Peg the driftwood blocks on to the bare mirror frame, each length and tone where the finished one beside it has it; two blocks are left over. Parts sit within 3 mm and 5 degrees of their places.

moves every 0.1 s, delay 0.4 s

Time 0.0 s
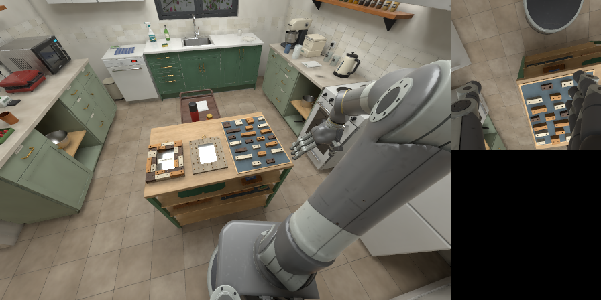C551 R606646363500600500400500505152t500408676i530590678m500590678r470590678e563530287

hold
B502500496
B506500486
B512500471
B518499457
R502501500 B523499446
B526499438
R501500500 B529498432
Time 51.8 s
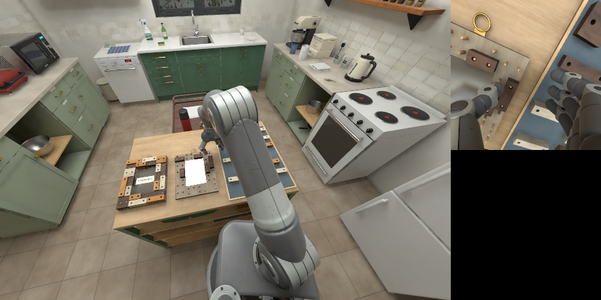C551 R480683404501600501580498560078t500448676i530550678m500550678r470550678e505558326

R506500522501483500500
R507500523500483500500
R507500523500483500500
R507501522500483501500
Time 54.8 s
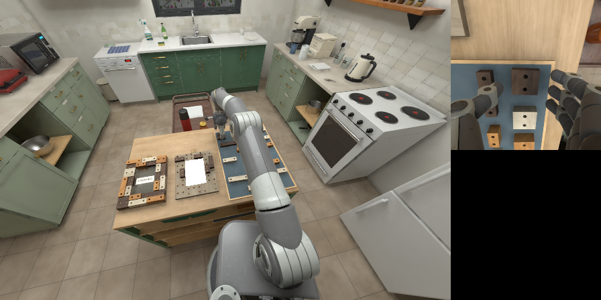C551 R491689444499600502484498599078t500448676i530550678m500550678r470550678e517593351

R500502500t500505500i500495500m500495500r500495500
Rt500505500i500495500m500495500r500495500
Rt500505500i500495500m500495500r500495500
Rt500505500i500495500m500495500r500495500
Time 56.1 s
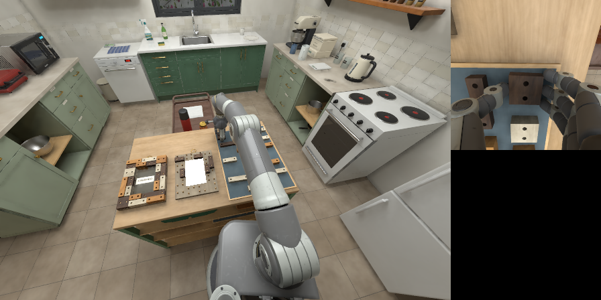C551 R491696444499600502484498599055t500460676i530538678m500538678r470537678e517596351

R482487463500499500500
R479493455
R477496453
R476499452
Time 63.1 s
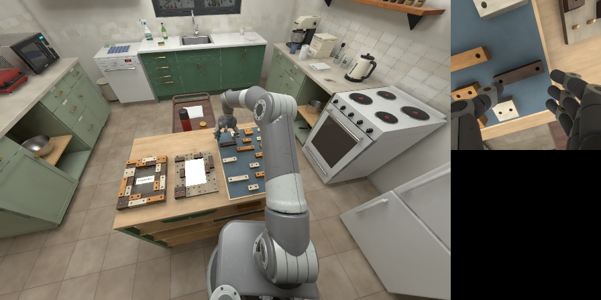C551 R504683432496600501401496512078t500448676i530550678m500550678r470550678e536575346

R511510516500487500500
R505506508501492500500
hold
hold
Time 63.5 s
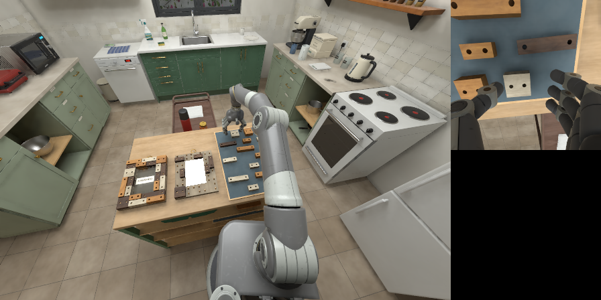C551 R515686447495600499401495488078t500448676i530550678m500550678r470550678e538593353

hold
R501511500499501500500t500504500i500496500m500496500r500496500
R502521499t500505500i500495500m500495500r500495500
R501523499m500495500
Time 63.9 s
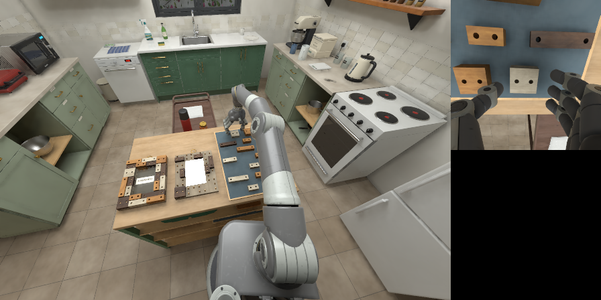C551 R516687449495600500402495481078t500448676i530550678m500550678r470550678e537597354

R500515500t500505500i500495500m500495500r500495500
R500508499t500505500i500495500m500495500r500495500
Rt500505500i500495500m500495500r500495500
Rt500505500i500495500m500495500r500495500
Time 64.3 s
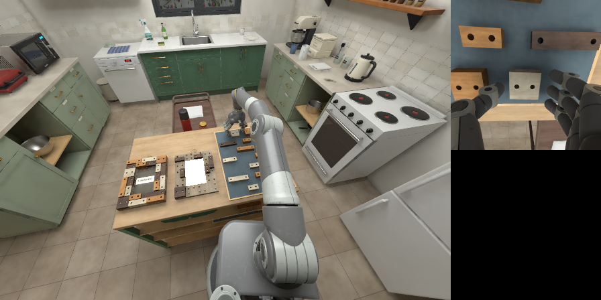C551 R517694448495600499402495482071t500451676i530546678m500546678r470546678e537601355

Rt500505500i500495500m500495500r500495500
Rt500505500i500495500m500495500r500495500
Rt500505500i500495500m500495500r500495500
Rt500501500i500499500m500499500r500495500
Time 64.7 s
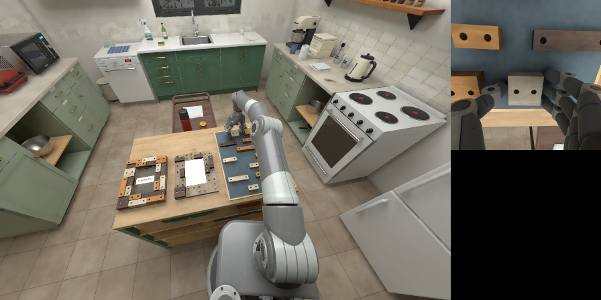C551 R516696448495600499402495482061t500456676i530541678m500541678r470541678e537601355

Rt500503499r500499500
R500499500t500506499i500498500m500498500r500499500
R500494500t500509498i500496499m500496499r500497499
R499486500t500509498
R497478497t500509498i500495499m500495499r500495499
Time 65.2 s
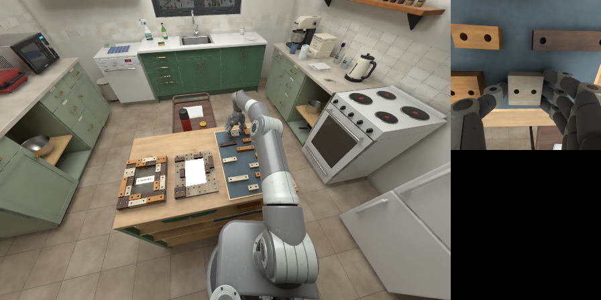C551 R516696448495600499402495482056t500458676i530538678m500538678r470537678e537601355

R492474492500500499500
R479478481
R466487470
R460494465
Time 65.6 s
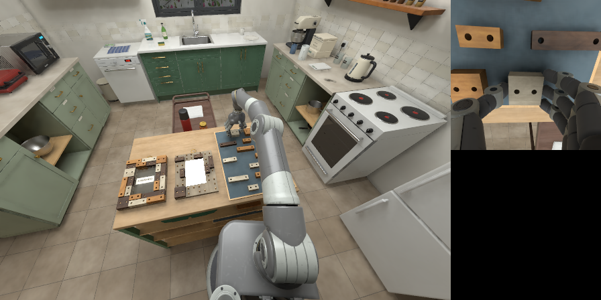C551 R516691448495600499402495482054t500460676i530537678m500537678r470537678e537598354

R458497465
R457498466
R456498466
R456499466
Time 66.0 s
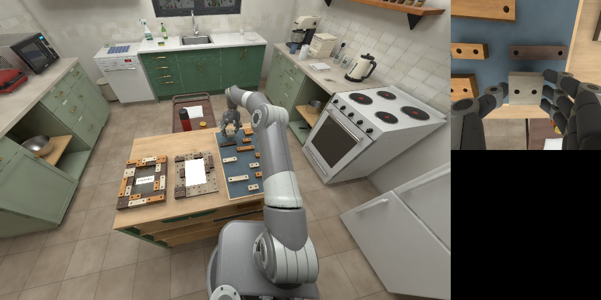C551 R503684437496600499402496482054t500460676i530537678m500537678r470537678e535581349

R456499467
R456499467499499501500e485490491
R455499467e484491491
R456500467e481492491
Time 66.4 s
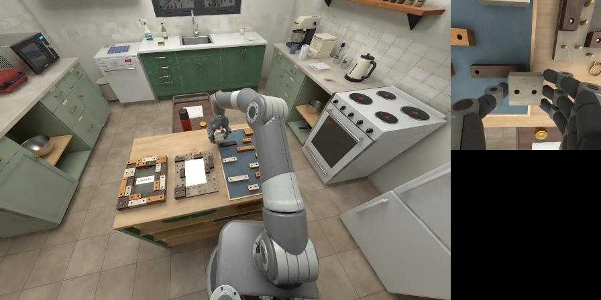C551 R484684422496600499402496482054t500460676i530537678m500537678r470537678e528572344

R455500468e479493490
R456500467e478495490
R456500467e478497490
R456500467e477498490
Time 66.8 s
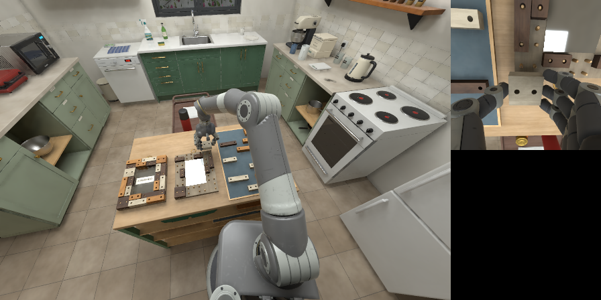C551 R464684407496600499402495481054t500460676i530537678m500537678r470537678e520567339

R456501467500499500500e476499490
R461503470e478501492
R467505474e481503493
R476507481e485505496
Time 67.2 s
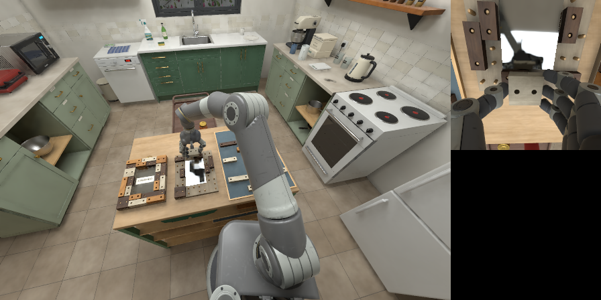C551 R444684393496600499402495481054t500460676i530537678m500537678r470537678e510566335

R484508488
R492506494
hold
hold
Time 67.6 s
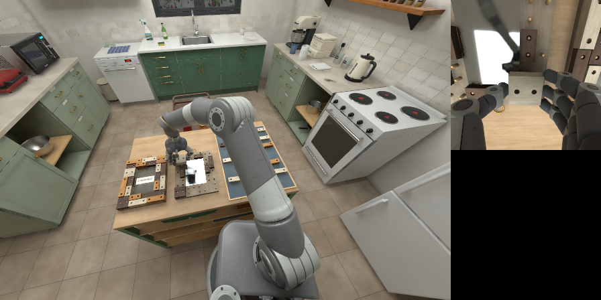C551 R430686382496600499402496481054t500460676i530537678m500537678r470537678e501567332

hold
hold
R501501498500500501500
R502503497
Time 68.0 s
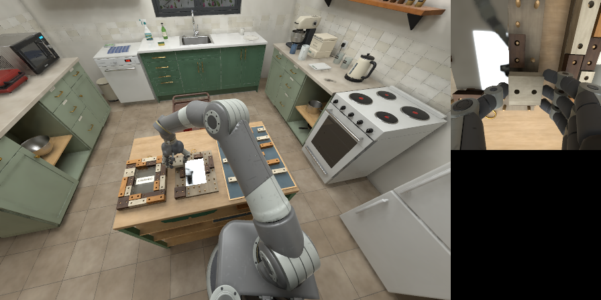C551 R427688380496600499402496481054t500460676i530537678m500537678r470537678e499568332

R502503498501500501500
R501504500
R501506500
R500508500
R500508500
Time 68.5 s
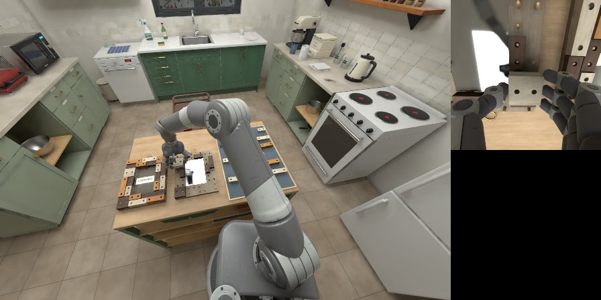C551 R428688379495600499402495481054t500460676i530537678m500537678r470537678e500567332

R500507500
R500505500
hold
hold
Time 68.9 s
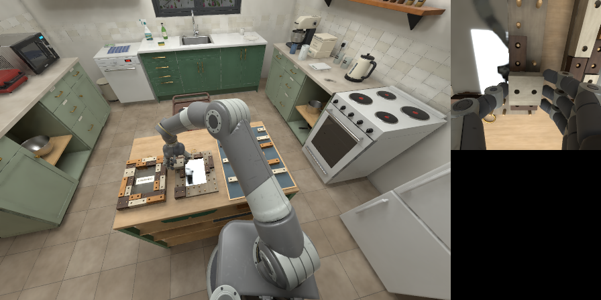C551 R428691379494600499402494481054t500460676i530537678m500537678r470537678e500569332

hold
hold
hold
R501500500
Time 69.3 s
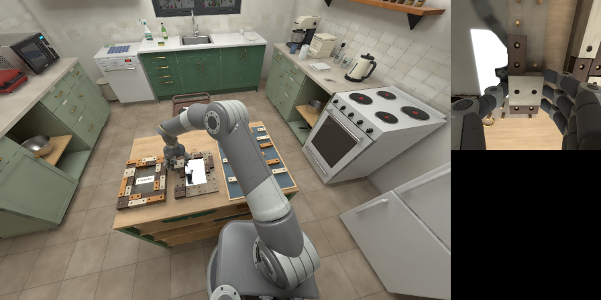C551 R428693379494600500402494481054t500460676i530537678m500537678r470537678e499569333

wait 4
Rt500504500i500498500m500497500r500498500
R501499499t500501500i500499500m500499500r500499500
R501498499t500498500i500502500m500502500r500502500
R500497500t500497500i500503500m500503500r500503500
R500495500t500496500i500504500m500504500r500504500
R500492500t500494500i500507500m500507500r500507500
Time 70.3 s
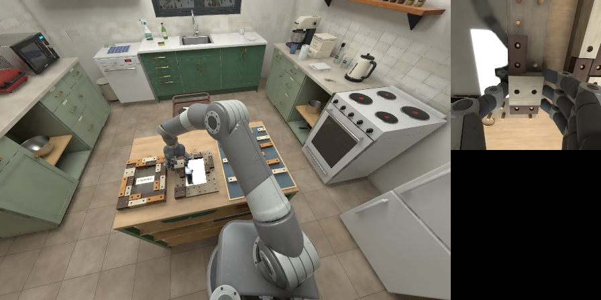C551 R428693379494600500402494481055t500459676i530538678m500538678r470538678e500569333

R500487500
R500484500i500504500m500504500
R500489500
hold
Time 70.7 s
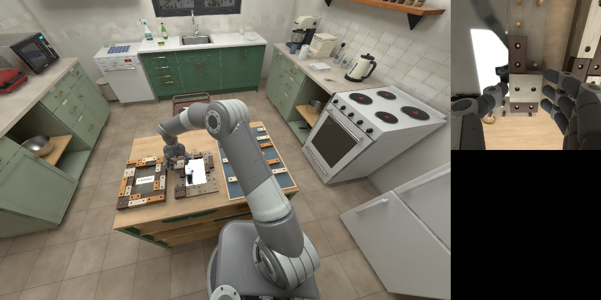C551 R428691379494600500402494480062t500456676i530541678m500542678r470542678e500568332

hold
R511494502500506500500t500504500i500496500m500496500r500496500
R523489503500512500500t500505500i500495500m500495500r500495500
R531490504500516500500t500505500i500495500m500495500r500495500
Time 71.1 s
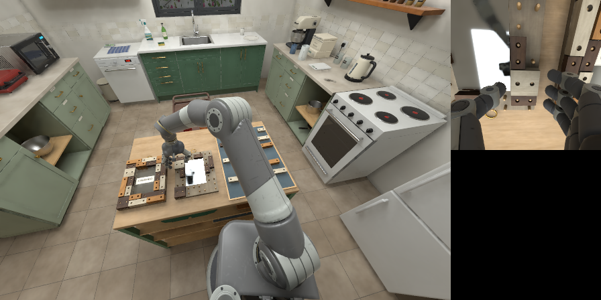C551 R428687379494600500402494481069t500452676i530545678m500545678r470546678e501566331

R532495504500517500500t500505500i500495500m500495500r500495500
R532498505499518500500t500505500i500495500m500495500r500495500
R533498504499517500500t500505500i500495500m500495500r500495500
R534499505500517500500t500503499i500498499m500498499r500498499
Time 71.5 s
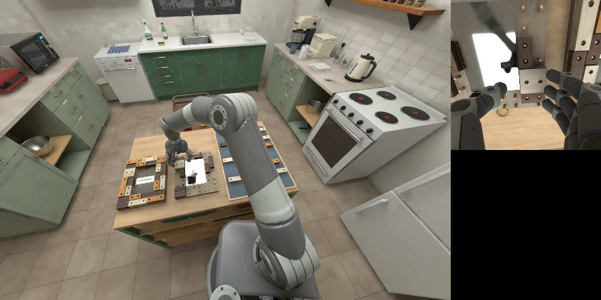C551 R436684380494600501400494496062t500456676i530541678m500541678r470542678e505561329

R533499504500518500500t500503500i500498500m500498500r500498500
R533499504500518500500t500503500i500498500m500498500r500498500
R533499505500517500500t500501500i500501500m500501500r500500501
R533500505500517500500i500499500m500499500r500499500
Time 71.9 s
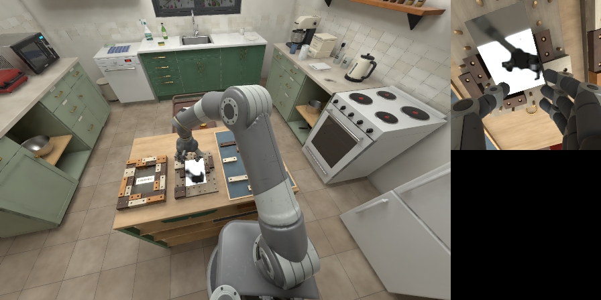C551 R451683382494600502403494523052t500460676i530536678m500536678r470537678e512555326

R533500505500517500500
R532500504500517500500
R533499504500517500500
R533500504500518500500
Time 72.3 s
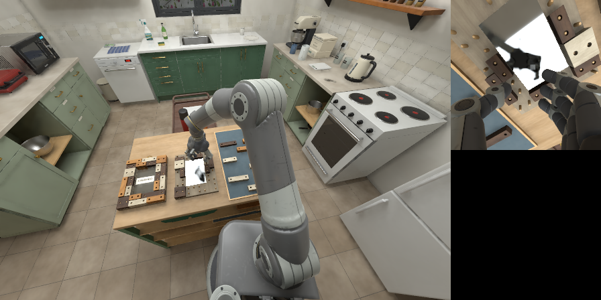C551 R465683384494600504412493548050t500462676i530536678m500536678r470536679e518550324

R533500505500518500500
R532501504500517500500i500501500
R533501505500517500500
R533501505500517500500
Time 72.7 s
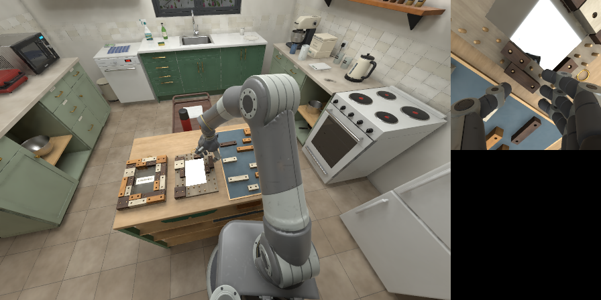C551 R480683386495600505429493570049t500462676i530535678m500535678r470536678e522547321

R533502504500517500500
R532503504500517500500
R530505504500517500500
R525509504500516499500
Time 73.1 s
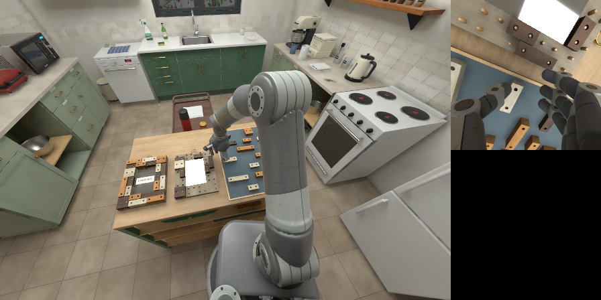C551 R494683388496600506450493586049t500462676i530536678m500535678r470536678e526545320

R517511502500513499500
R507508501500508500500
R502503500
hold
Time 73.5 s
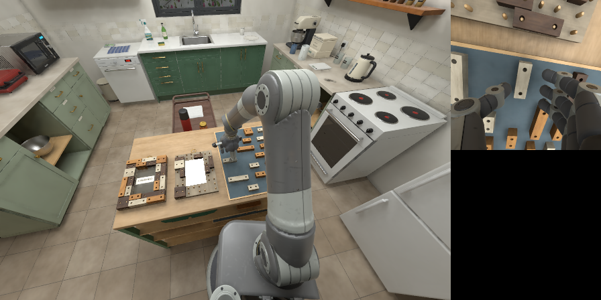C551 R507686390498600507473493596049t500462676i530536678m500535678r470536678e529545320

hold
R500510500t500504500i500496500m500496500r500495500
R500520499t500505500i500495500m500495500
R500520499t500505500m500495500r500495500
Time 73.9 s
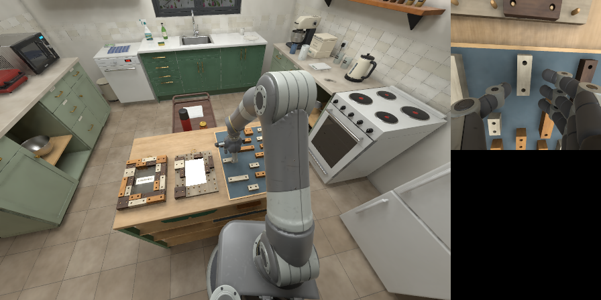C551 R509688390499600507480493598049t500462676i530536678m500535678r470536678e529546321

R500514500t500505500i500495500m500495500r500495500
R500507500t500505500i500495500m500495500r500495500
Rt500505500m500495500r500495500
Rt500505500i500495500m500495500r500495500
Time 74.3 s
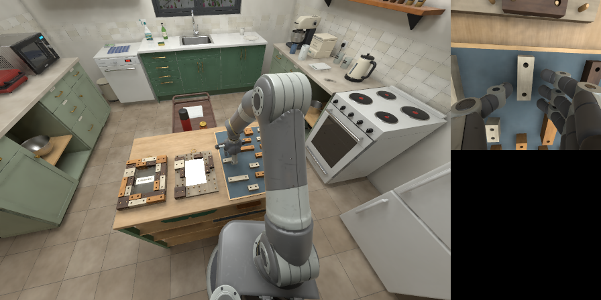C551 R509694390499600507480493598041t500466676i530532678m500531678r470531678e528549324

Rt500505500i500496500m500495500r500495500
Rt500505500i500496500m500495500r500495500
Rt500505500i500496500m500495500r500495500
Rt500499500i500496500m500499500r500499500
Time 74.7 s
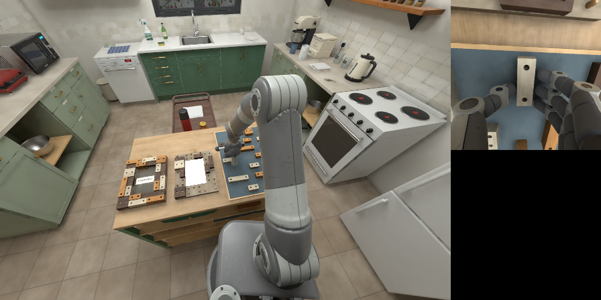C551 R509696390499600507480493598031t500471676i530527678m500525678r470526678e528550326

Rt500499500i500499500m500501500
R500499500t500504499m500498499r500498499
R500494500t500508498i500499500m500496499r500496499
R499487499t500511497i500498499m500495499r500495499
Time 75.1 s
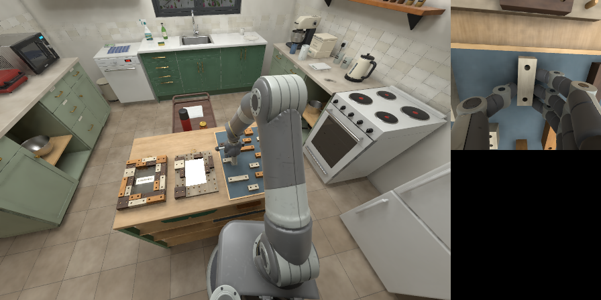C551 R509696390499600507480493598025t500474676i530523678m500522678r470522679e528550326

R498478497t500509497i500497499
R494472493i500496498m500495498
R482477480r500495498
R470486467m500494498
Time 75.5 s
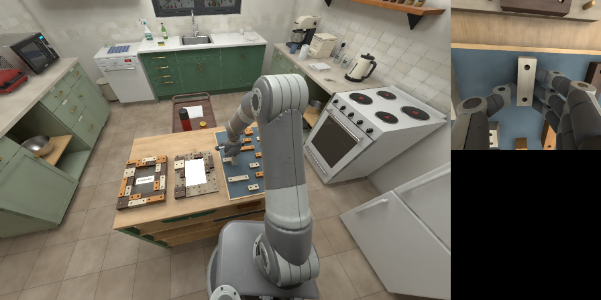C551 R509693390499600507480493598024t500474676i530523678m500522678r470522678e528548324

R464493461
R463497460
R464499460
R464499460
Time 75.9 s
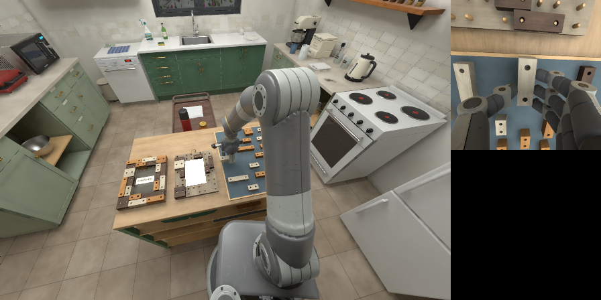C551 R501684382498600508480492598024t500475676i530523678m500522678r470521678e525541314

R463500460
R463501460
R464502460
R464502461
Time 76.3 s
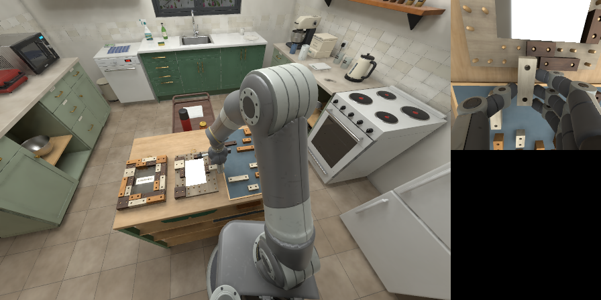C551 R485683364499600508480492598024t500475676i530523677m500522678r470521678e518537305

R467503464
R472505470
R481508478
R488510486
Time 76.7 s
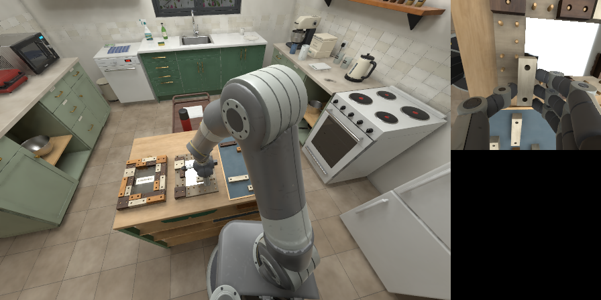C551 R469683347499600508480492598024t500475676i530523677m500522678r470521678e510536298

R494507494
hold
hold
hold
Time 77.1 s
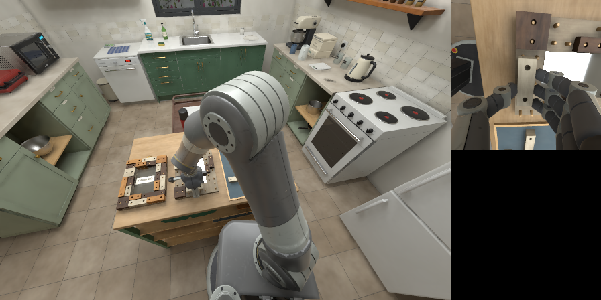C551 R460687336499600508480492598024t500475676i530523677m500522678r470521678e504537295

R501501500500499500500
R500504500499498500500
R500506500
R500507500
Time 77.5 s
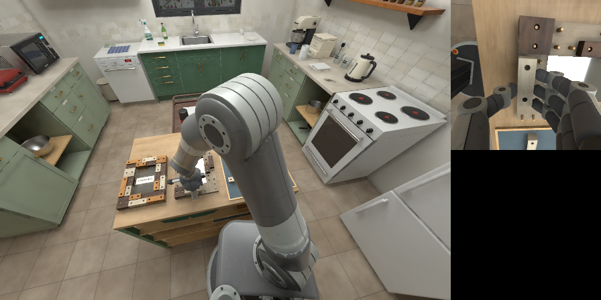C551 R459687336499600507480493598024t500475676i530523677m500522678r470521678e503537295

R499507500
R499507500
R500507500
R500507500
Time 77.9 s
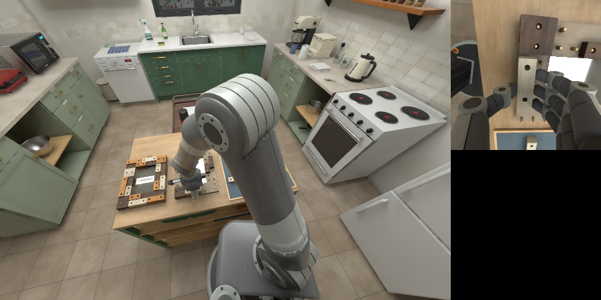C551 R459690336499600506478494597024t500475676i530523677m500522678r470521678e502538297

R500505500
hold
hold
hold
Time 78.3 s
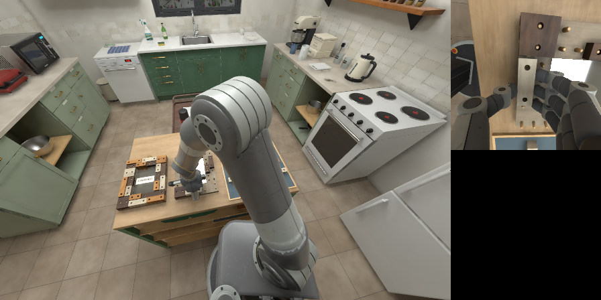C551 R459693336499600506478494597024t500475676i530523677m500522678r470521678e500540299

R501499500t500504499i500498500m500498500r500498500
Rt500501500i500499500m500499500r500499500
R500498500t500498500i500502500m500502500r500502500
R500497500t500497500i500503500m500503500r500503500
R500493500t500496500i500504500m500504500r500504500
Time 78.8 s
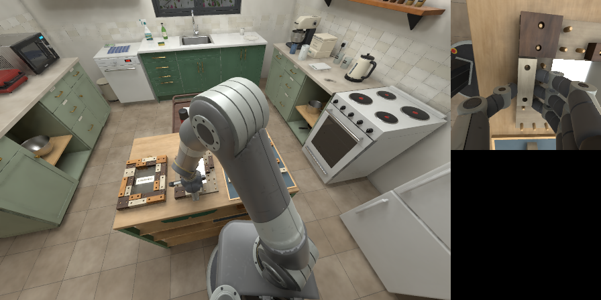C551 R459693336499600506478493597024t500474676i530523678m500522678r470521678e500540299

R501488501t500492500i500508500m500508500r500509500
R504481506t500491500i500509500m500511500r500511500
R507478514i500508500
R515484529499500500500
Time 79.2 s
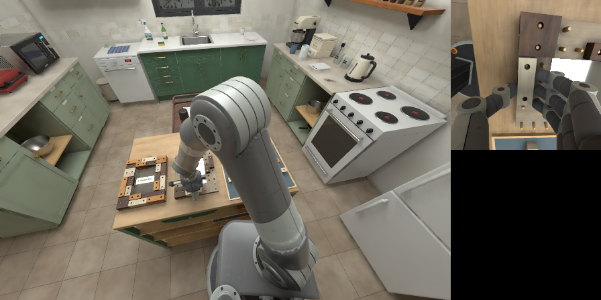C551 R459692336499600506478493597030t500472676i530525678m500525678r470524679e501539298

R521492543
R525497549
R525498549499500500500
R525498548
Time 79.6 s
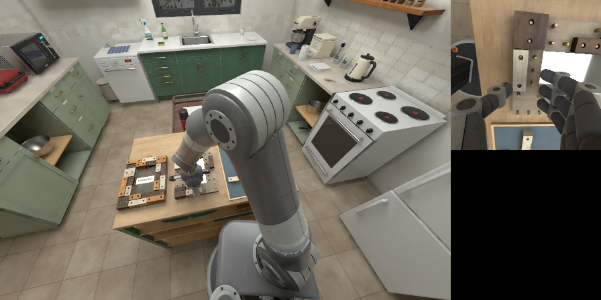C551 R463684343498600506478493597048t500463676i530534678m500535678r470534679e508536298

R524499549
R524500549500500499500
R524500548
R525500549499500500500
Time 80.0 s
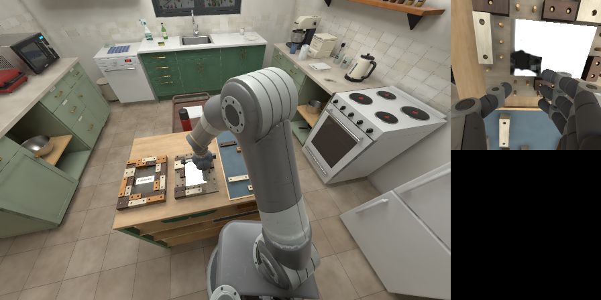C551 R474683364498600504478495597049t500463676i530535678m500536678r470535679e513540308

R525500549
R525501549
R524501548
R524501548500500500500
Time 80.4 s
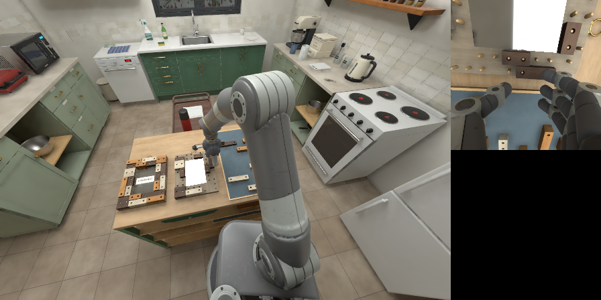C551 R484683386499600503478497598049t500463676i530535678m500536678r470535679e518546319

R524502548
R522504543500500499500
R518507536
R512510525500500500500
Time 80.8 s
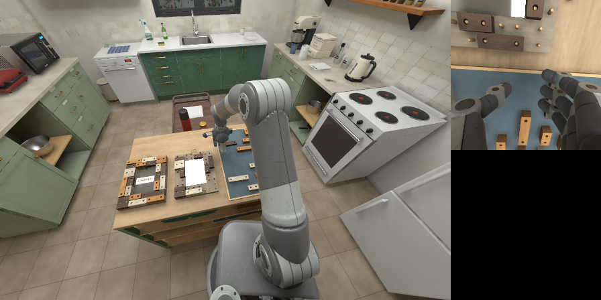C551 R495683407499600502478498598049t500463676i530535678m500536678r470535679e522556331

R508512515
R503508506
hold
hold
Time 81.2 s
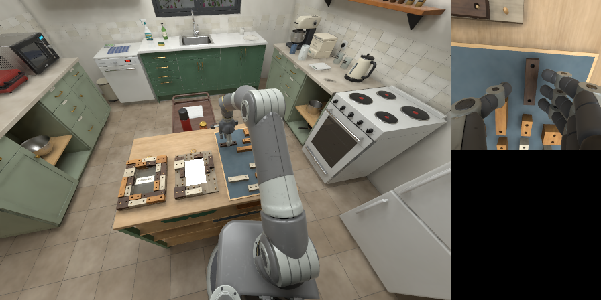C551 R503686423500600501478499598049t500463676i530535678m500536678r470535679e525567340

R500500500
R500502500t500505500i500496500m500495500r500495500
R500510500500501500500t500506500i500495500m500494500r500494500
R500518500
